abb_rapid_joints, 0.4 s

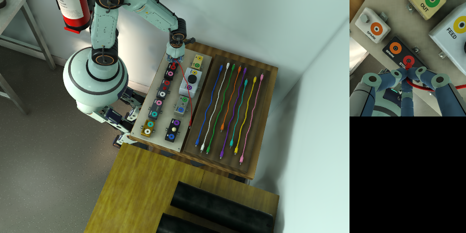R joints -22 -7 134 1 41 96, 261 134 895, -2 9 -100, 25 -96 -9, 1, tips 0 -9 146, 7 3 146, -8 3 146. Torso joints 158. Base. Camera 456 -778 2196, -7 43 -90, 95 31 8
MoveAbsJ [-22.4,-6.9,134.1,1.4,41.2,96.2], vmax, fine, tool0;
g_MoveTo 1.1;
Set_thumb [0.0,-9.3,146.1];
Set_index [7.4,3.2,146.2];
Set_middle [-7.6,3.2,146.1];
Set_torso [158.3];
Set_base [0.0,0.0,0.0];

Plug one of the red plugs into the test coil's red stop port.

MoveAbsJ [-22.7,-6.3,134.2,1.4,40.6,96.5], vmax, fine, tool0;
g_MoveTo 0.0;
Set_thumb [0.0,-1.9,142.2];
Set_index [-3.5,-2.1,139.8];
Set_middle [3.3,-2.0,139.8];
Set_base [-0.1,0.0,0.0];
